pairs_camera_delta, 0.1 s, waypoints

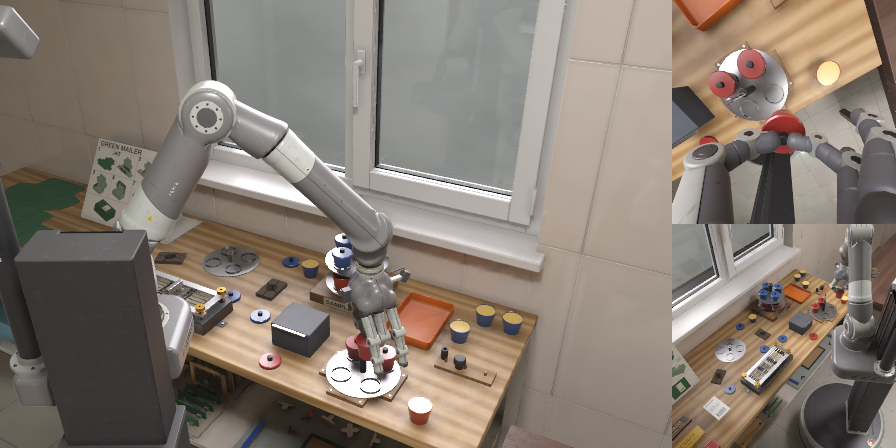R 75 257 1424, 2 88 48, 45 42 -79, 7, tips 0 -17 157, 30 95 176, 0 14 159, -30 95 176. Base. Camera 1098, 0 -88 -48

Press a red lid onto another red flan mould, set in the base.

position x=-28 y=-30 z=+22 rotation rx=-0.1 ry=+1.4 rz=+1.6 grip=-7 thumb thumb_x=+0 thumb_y=+13 thumb_z=-7 index index_x=+0 index_y=+0 index_z=+0 middle middle_x=+0 middle_y=-21 middle_z=-13 ring ring_x=+0 ring_y=+0 ring_z=+0 | base forward=+0 left=+0 turn_left=+0.0
